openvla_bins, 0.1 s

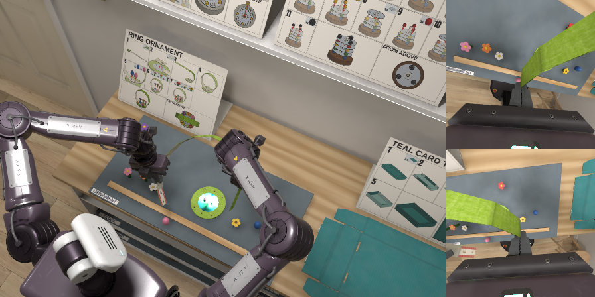R 55 108 1459, -1 49 87, 88 42 -23, 1. L -206 96 1541, 17 55 82, 95 14 -29, 1. Base. Camera 2398, -1 -48 -87

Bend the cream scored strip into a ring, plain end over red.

126 129 128 137 131 127 1 133 129 129 134 134 121 0 128 128 128
